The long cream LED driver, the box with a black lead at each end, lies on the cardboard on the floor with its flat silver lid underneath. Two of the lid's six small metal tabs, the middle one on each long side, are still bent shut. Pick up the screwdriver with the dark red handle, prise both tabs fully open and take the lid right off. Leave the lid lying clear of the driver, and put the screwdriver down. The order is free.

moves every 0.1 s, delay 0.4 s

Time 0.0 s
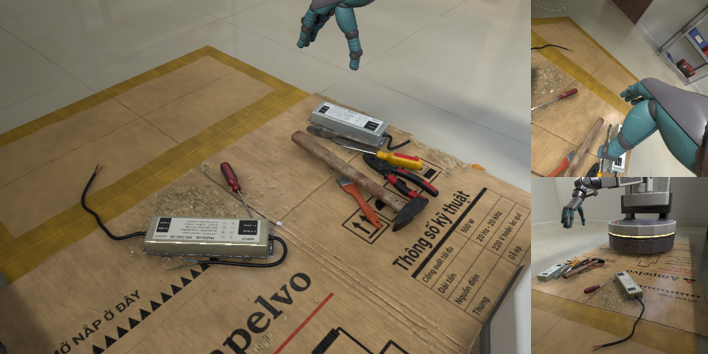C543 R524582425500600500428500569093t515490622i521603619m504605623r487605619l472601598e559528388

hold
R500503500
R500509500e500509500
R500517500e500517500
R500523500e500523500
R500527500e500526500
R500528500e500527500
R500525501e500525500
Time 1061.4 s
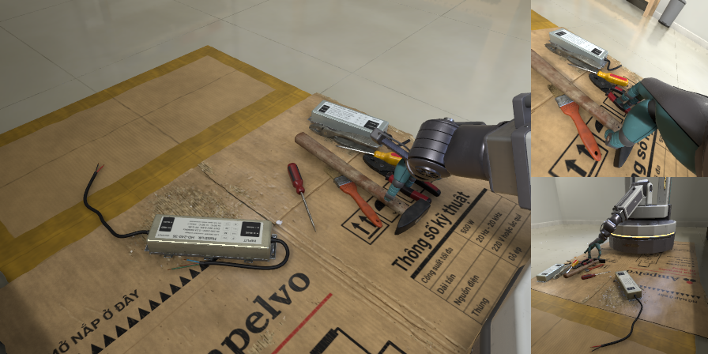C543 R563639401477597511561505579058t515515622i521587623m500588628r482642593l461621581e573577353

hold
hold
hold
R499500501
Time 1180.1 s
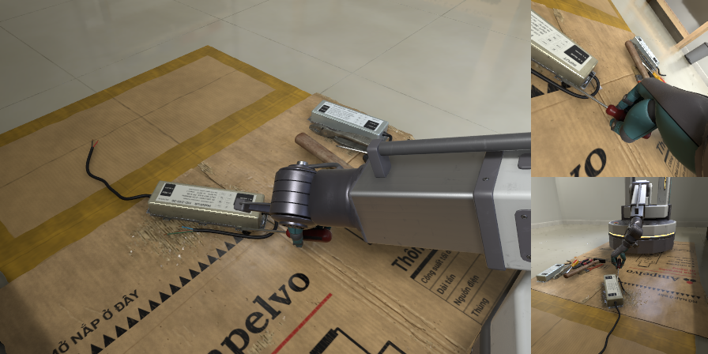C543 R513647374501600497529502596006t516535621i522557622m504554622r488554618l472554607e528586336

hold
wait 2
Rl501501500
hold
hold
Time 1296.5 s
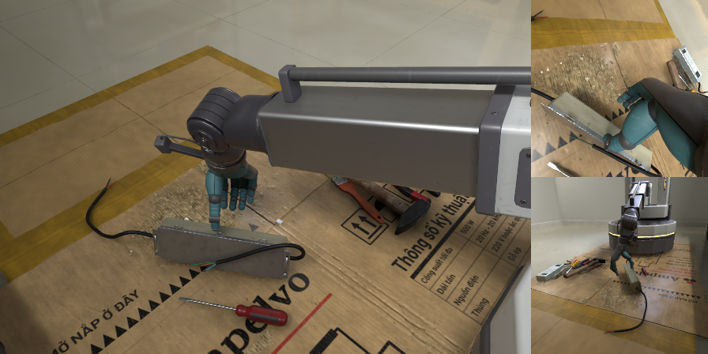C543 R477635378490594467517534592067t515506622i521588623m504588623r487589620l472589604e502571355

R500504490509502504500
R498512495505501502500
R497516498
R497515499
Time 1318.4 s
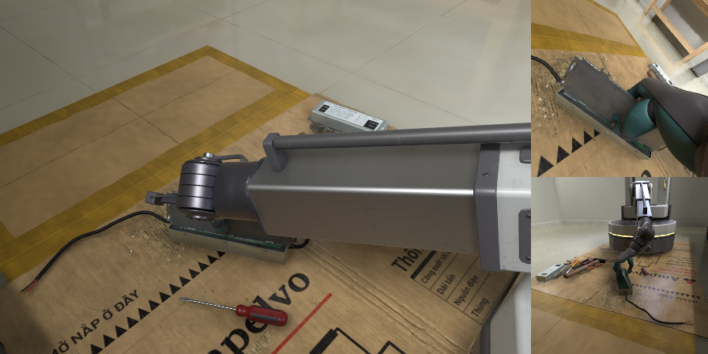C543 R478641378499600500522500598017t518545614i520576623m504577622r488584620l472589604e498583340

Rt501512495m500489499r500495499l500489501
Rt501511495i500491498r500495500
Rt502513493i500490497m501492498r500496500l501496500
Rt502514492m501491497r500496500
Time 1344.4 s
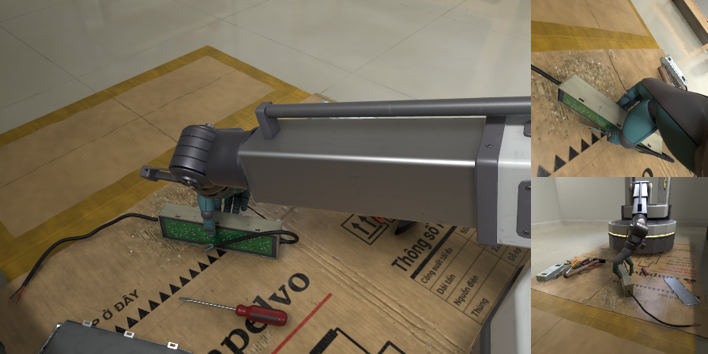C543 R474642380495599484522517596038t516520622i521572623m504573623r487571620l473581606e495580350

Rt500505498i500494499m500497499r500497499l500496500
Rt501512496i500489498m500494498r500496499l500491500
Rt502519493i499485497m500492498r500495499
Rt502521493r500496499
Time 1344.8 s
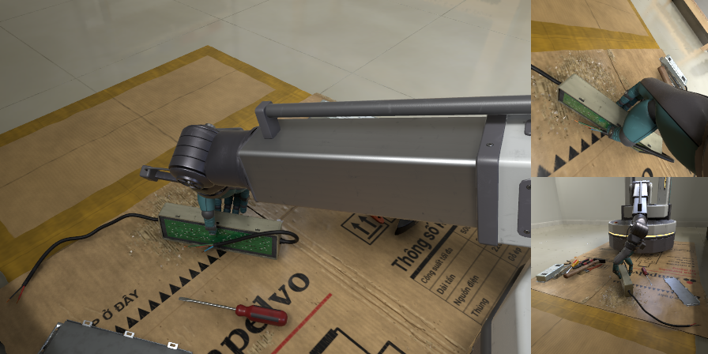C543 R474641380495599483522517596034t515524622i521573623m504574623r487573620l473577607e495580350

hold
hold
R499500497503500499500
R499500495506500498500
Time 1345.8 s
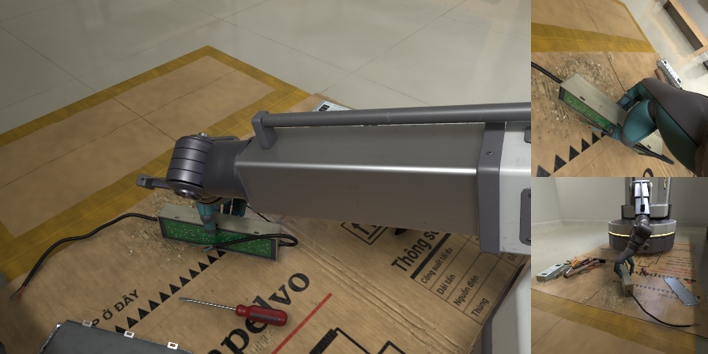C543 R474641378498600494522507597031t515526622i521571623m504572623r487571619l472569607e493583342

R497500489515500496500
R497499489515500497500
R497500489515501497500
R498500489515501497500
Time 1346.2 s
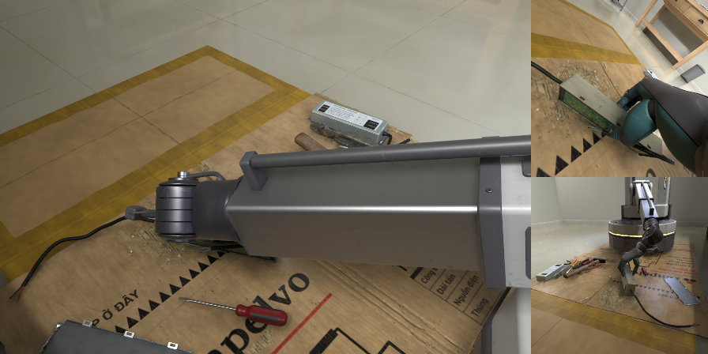C543 R473641374502599516522484596031t515525622i521571623m504571623r487571619l473569607e490588330

R498501490514500497500
R498502491512500497500
R499502493509501498500t500521493m500495499r501498500l500498500
R499502496506501499500
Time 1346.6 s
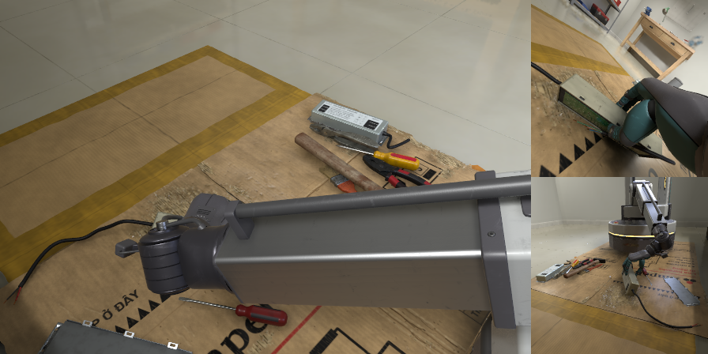C543 R472641371508593537521462590031t516525622i521571623m504571623r487571619l473569607e487596319

R500501498
hold
hold
hold
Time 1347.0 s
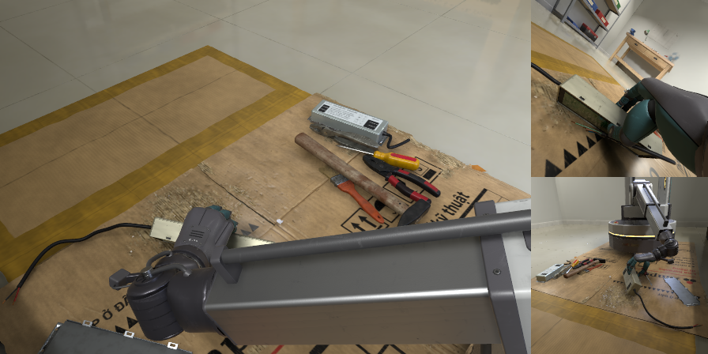C543 R471641368511585551520448583031t515525622i521571623m504571623r488571619l473568607e485603314

Rt500516495i500491499m500500499r500501500l500500501
R500502500t501500500i500509500m500506500r500509501l501508500
Rt500499500i499509500m500509501r501509501
Rt500499500i498509500m501509501r502509501
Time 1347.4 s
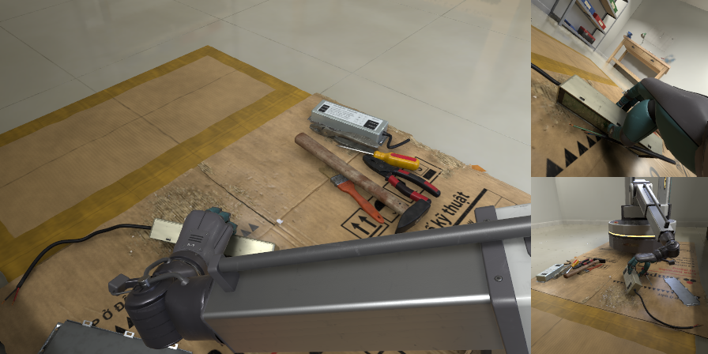C543 R471641368511585552520447582031t515525622i520571623m504571623r488571619l472568607e485603314

Ri499509499m501509501r501509500l502504499
Ri500509499m500509500r500509500l502504499
Ri501509499m500509500r499509500
Ri501509499m499509500r499509499l500503499
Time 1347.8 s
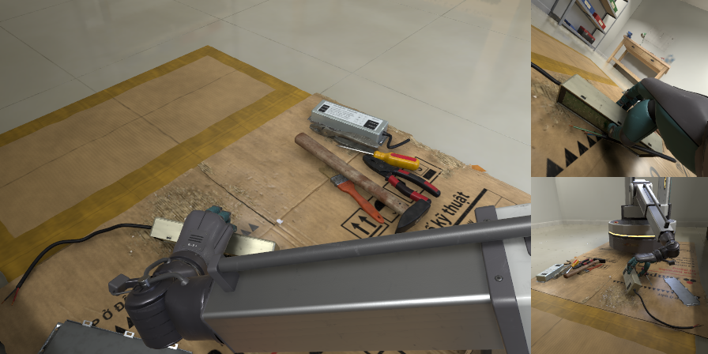C543 R471641368511585552520447582038t515525622i520578623m504578624r488579620l473575607e485603314

Rt500501500i501504499m500509499r499507499l500503499
Ri500502500m499509499r500506499l499503499
Rm500508499l499507498
Ri500499500m500505499r500503500l498507498
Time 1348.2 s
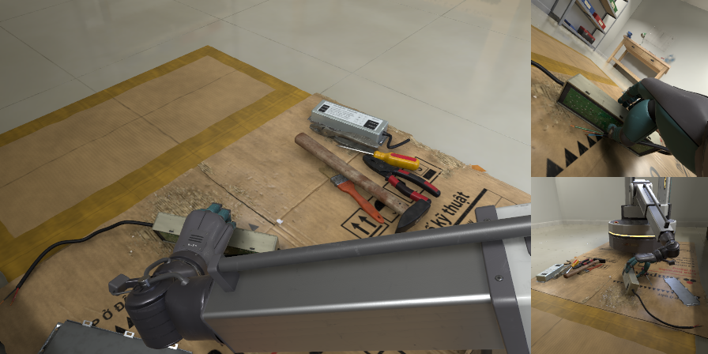C543 R471641368511585552520447582051t515524622i520590622m505590624r489589621l475579607e485603314

Ri501504499m500501500r499503500l499507498
Rm500498500l499507498
R500501500i501501500
R499502498498500500500i500499500l499505498
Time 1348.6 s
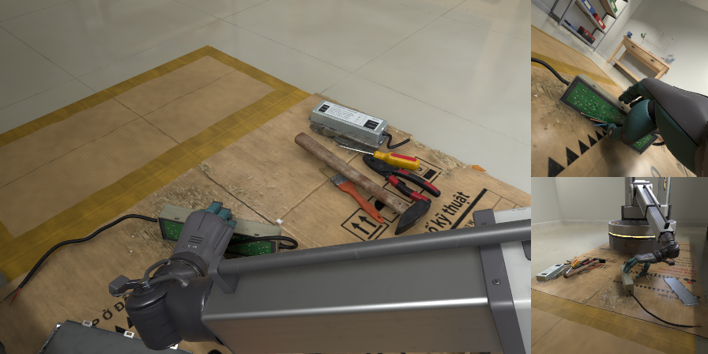C543 R471642368511585552520447582057t515525622i520594622m504600623r488596619l474585605e485602314

R499503495i500499500m500499500l499505498
R499505493502500499500
R499506492507500499500i500499500
R498507492510500498500i500498501
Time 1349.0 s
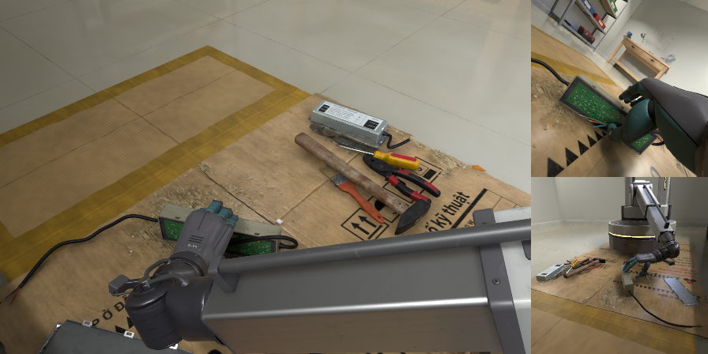C543 R471642368511585552520447582058t515525622i521596621m504600623r487599619l473593603e485602314

R498506492509500498500
R498505495506500498500i500499500
R499504498i500503499m500499500
Ri500505498m500498500
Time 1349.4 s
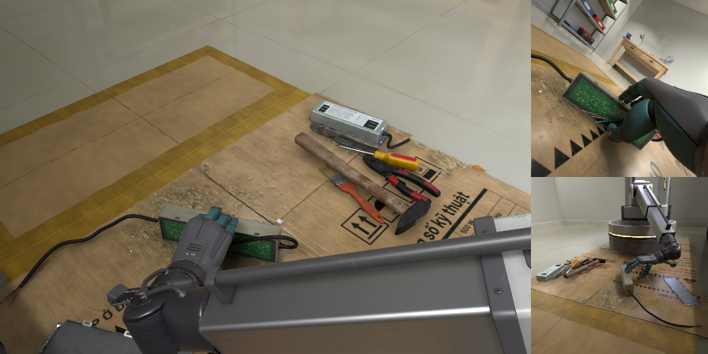C543 R471644365512582556519443580057t515525622i521595621m504599623r487599619l472597601e484608309

Ri500506498
Ri500503499m500498500
Ri500496501
Ri500496501m499499501
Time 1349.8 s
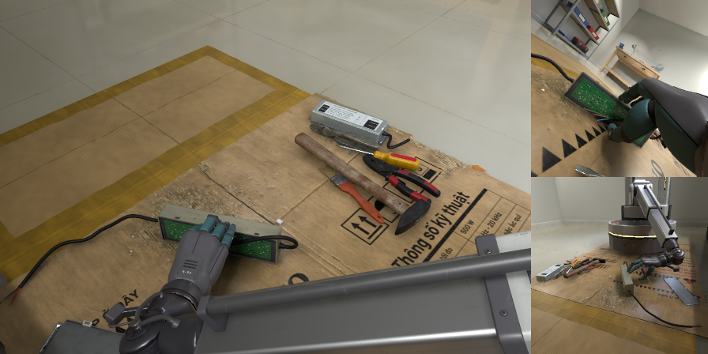C543 R470645364514577562518436575058t515525622i521596621m504599623r487599619l472597601e483612307

Ri500496501
R500503500i500497501m499500501
R500504501i500497501m500501500
Ri500498501m501501500
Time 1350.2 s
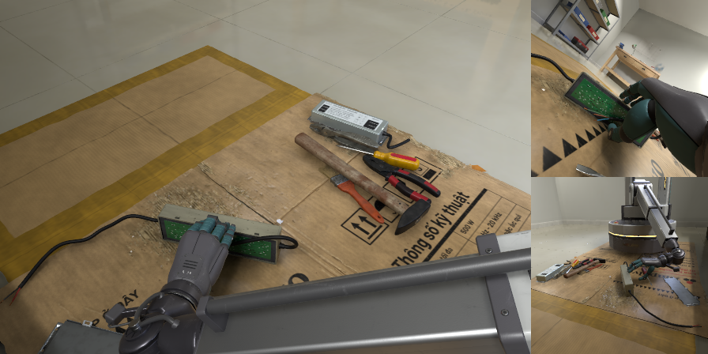C543 R470645363514577562518436575058t515525622i521598621m504598623r487599619l472597601e483612307

Ri500499500m502500499
R501503500i501500500m502499499
Ri500501500m502499499
R500503498497500501500i500503499m501498500
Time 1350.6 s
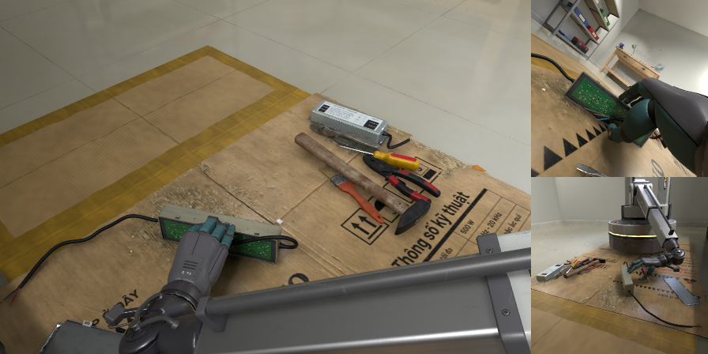C543 R470645364514577562518436575057t515525622i521595621m503600623r487599619l472597601e483613307

R498502493494500501500i500505498
R497502489492499502500i500505498m498496501
R497502488491499502500i500502499m497496502
R498501491493500501500i500499500m496496502
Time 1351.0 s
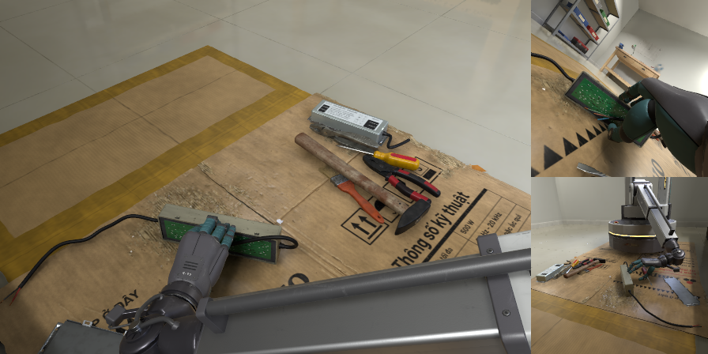C543 R470645363514578562518437575058t515525622i521597621m505600622r487599619l472597601e483613307

Ri500496501m499499501
Rm501501499
Ri500496501m502502499
Ri500496501
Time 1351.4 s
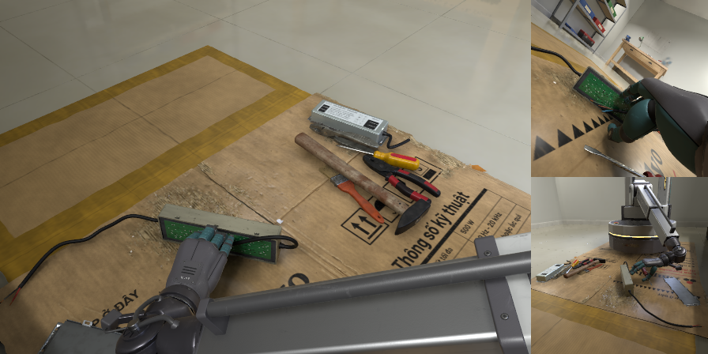C543 R469646359512584553519445582059t515525622i521601620m503597624r487599619l472597601e483607305

hold
Ri500497501
R500499500
Ri499500500
Ri500503499
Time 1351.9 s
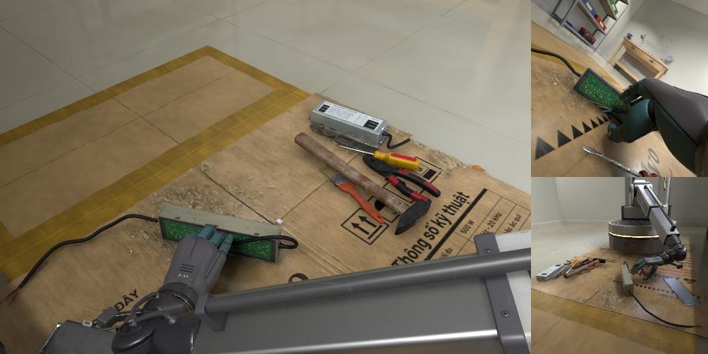C543 R469646358512584553519446582056t515525622i521595621m504598623r487599619l472597601e483607305

hold
Ri500501500
R500499500499500500500t500485501i500491502m500499500r500498500l500499501
R500493500497502498500t500482500m500495500r500495500l500496502
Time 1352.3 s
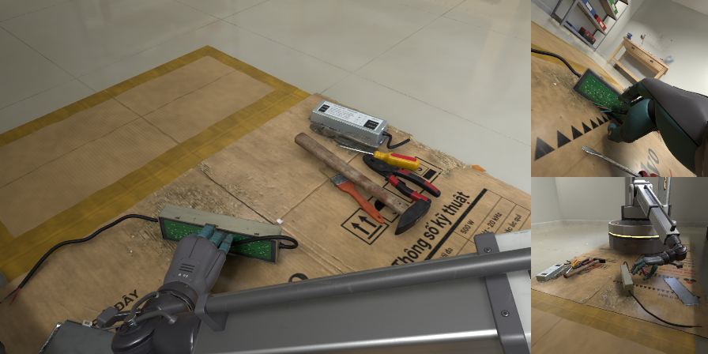C543 R469645358512584553519446582056t515526622i521594621m504599623r487599619l472597601e483606305

R499486499494504496500t500485500m500492500r500492500l500494503
R498481499491506494500t500491499i500498500m500495500r500495500l500492503
R498479501488506493500t500503499i500496500m500501500r500494500
R500479509485505495500t500497500i501500500m500499500r500499500l499500500
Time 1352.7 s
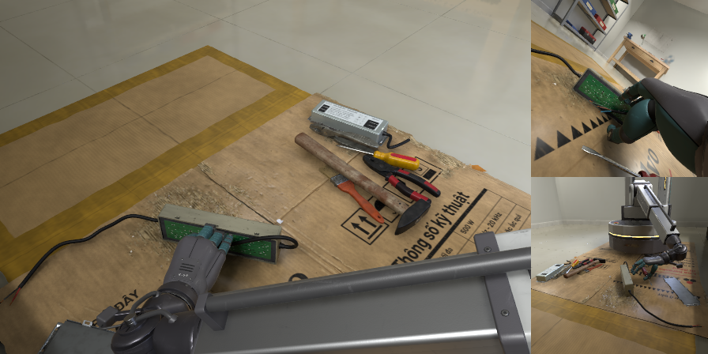C543 R469645358513585551520447583063t515515623i521589623m504597623r487597620l472596601e482605305

R503482517483504498500t500499500i500501500m500495500r500497500l499500500
R505486524483502502500t500498500m500495500r500498500l500501500
R506489528483500504500t500499500i499500500m500500499
R507491529482500504500t501511500i500494501m500499500l500499501
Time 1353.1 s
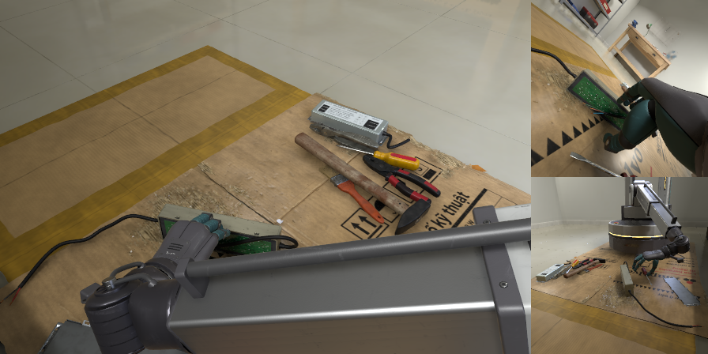C543 R469637359524591535522460589065t515510622i521585623m504593623r488590620l472589604e477592311

R507492529482500504500t500500501i500499500m500498500l500501500
R506495526482500505500t500505500i500497500l500499501
R505498523483500505500t500510499i500495500m500496500
R504503518483500504500t500497500i500503500m500499500
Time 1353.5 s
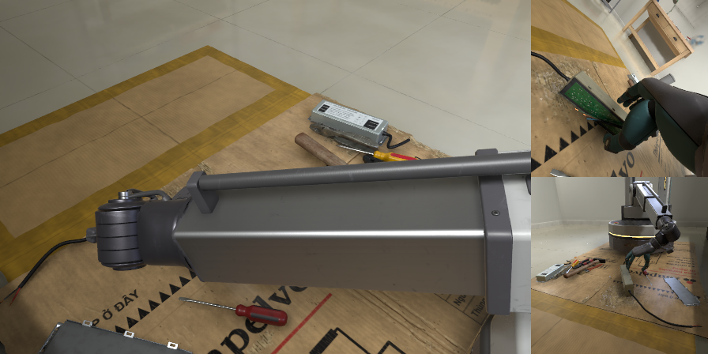C543 R471632368521597511525484595064t515509622i521586623m504590623r488588620l472590604e480579328

R503506514483500504500t500494500
R503507511484500505500m500501500
R502508509486500504500
R502510506491500502500
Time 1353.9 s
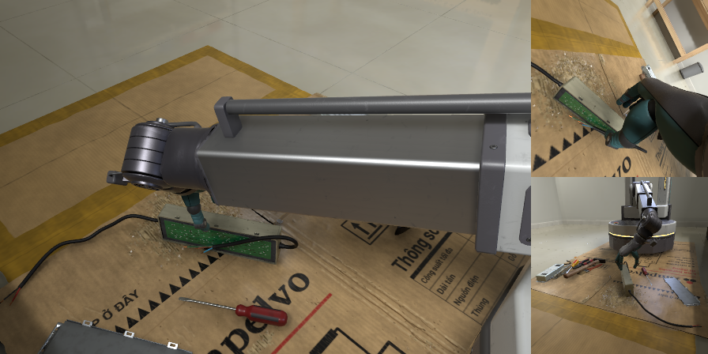C543 R473631377514598486525510596052t515517622i521582623m504586623r488588620l472589604e485572347

R501513502495500501500
R500514499
R499513499
R499513499
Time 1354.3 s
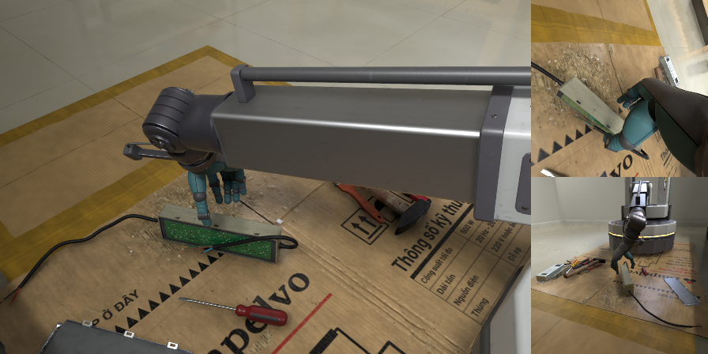C543 R474635380509594467524530592064t515509622i521587623m504587623r488588620l472589604e487572359

R500512499
R500508499
hold
hold
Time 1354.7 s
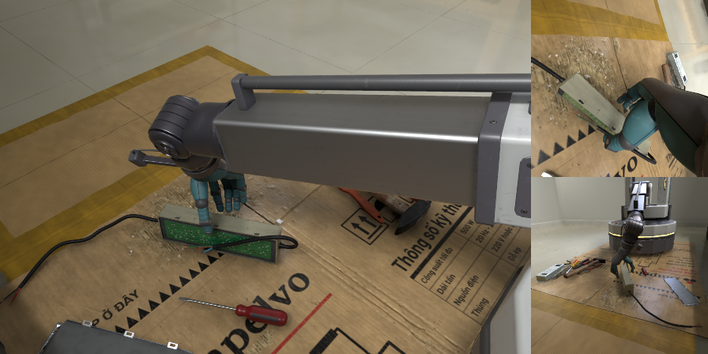C543 R474640380509593465524532592064t515509622i521587623m504587623r488588620l472589604e487577359

hold
hold
R500497500
R500495500
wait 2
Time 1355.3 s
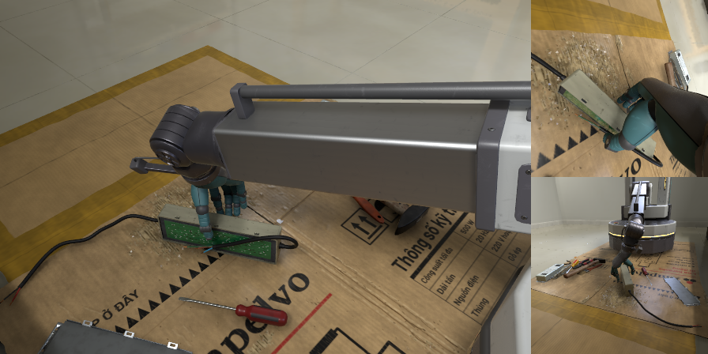C543 R474642379509593465524532592064t515509622i521587623m504587623r488588620l472589604e487579359

hold
Rt500504500i500498500m500497500r500497500l500497501
Rt500505500i500497500m500495500r500495500l500496501
Ri500497500m500495500l500496501
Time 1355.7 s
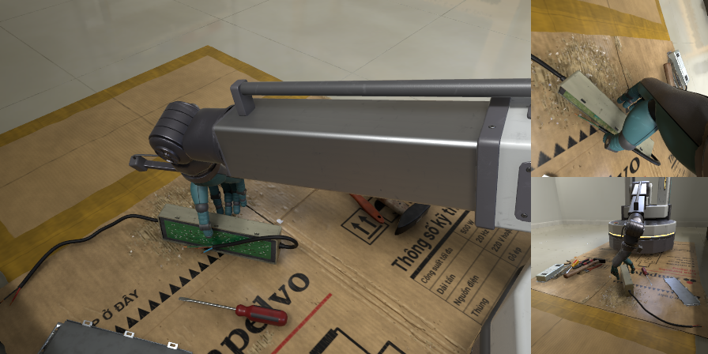C543 R474641379509593466524532592063t515509622i521587623m504586623r488588620l472588605e487577359

Ri500496500m500495500r500495500l500496501
Ri500496500m500495500r500495500l500499500
Rt500501500m500495500r500495500
Rt500502500i500497500m500495500r500495500l500499500
Rt500503500i500496500m500495500r500495500l500501500
Rt500503500m500495500r500495500l500502500
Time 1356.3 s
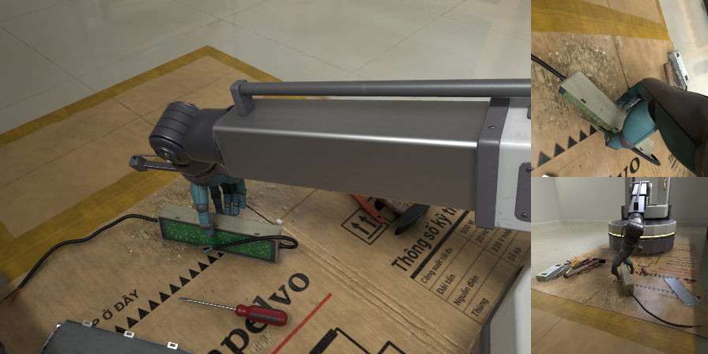C543 R474641379509593466524532592053t515514622i521582623m504580623r488581620l472583606e487577359

Rt500503500i500496500m500495500r500495500l500501500
Rt500503500i500495500m500495500r500495500l500498501
Rt500503500i500494500m500495500r500495500l500496501
Rt500504500i500494500m500495500r500495500
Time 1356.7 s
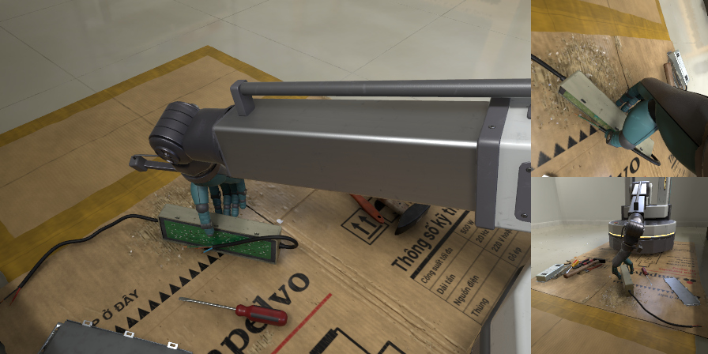C543 R474641379509593466524532592045t515516622i521578623m504574623r488575620l472584606e487577359

Rt499500500i500494500m500500499r500495500l500496501
Ri500494500r500495500l500496501
R500501500t500503499i500498499m500498499r500497500l500495501
Rt501514497i500493499m500495499l500493501
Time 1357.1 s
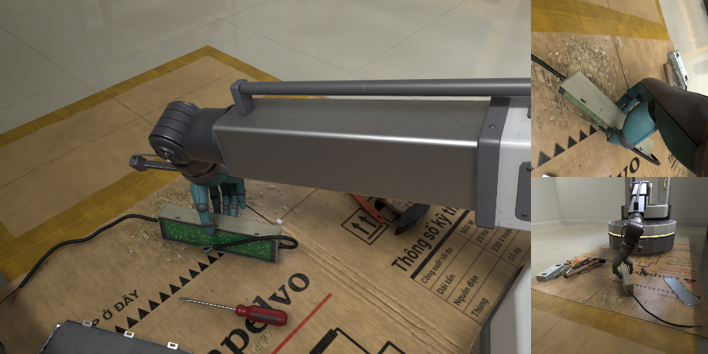C543 R474641379509593466524532592037t516518622i521572623m504569623r488569620l472582606e487578359

Rt502524493i500488497m500492498r500496499l500491501
Rt503530491i500484497m500491498r500494498l500490500
Rl500492500
Rm500491498l500495500
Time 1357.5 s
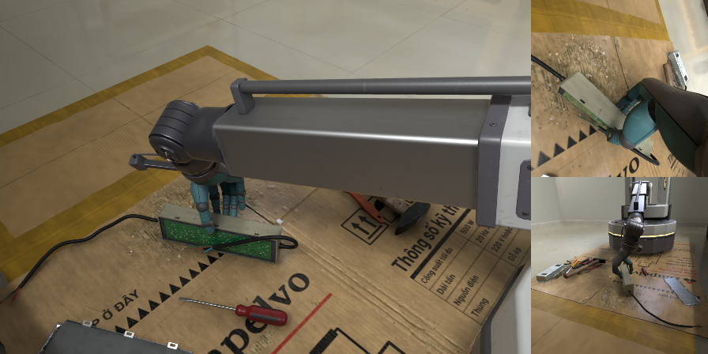C543 R474641379509593466524532592036t515519622i521569623m504569623r488567620l472576607e487578359

Ri499485496
Rr501495499
hold
hold
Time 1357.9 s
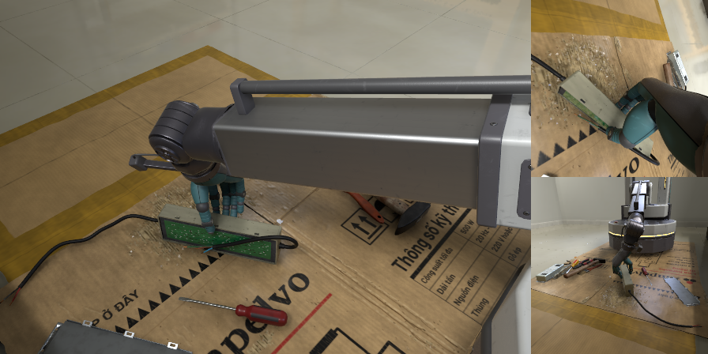C543 R474641379509594466524531592033t516520622i521568623m504568623r487566620l473565608e487578359

hold
hold
R500502499
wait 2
R500502498502500500500
R499501496505500499500
R498500492509501498500
R497500490512501497500t502527491m501490497r500494498
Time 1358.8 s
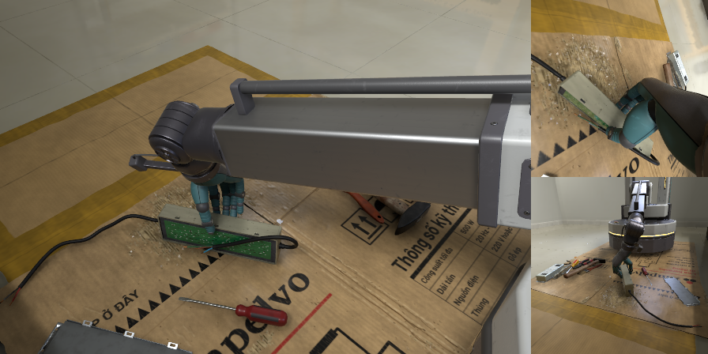C543 R474641379509594466524531592033t516520622i521568623m504568623r488566620l473565608e487578359

R497500488514500496500
R497501488515500496500
R497501487516500496500
R497502488516501497500
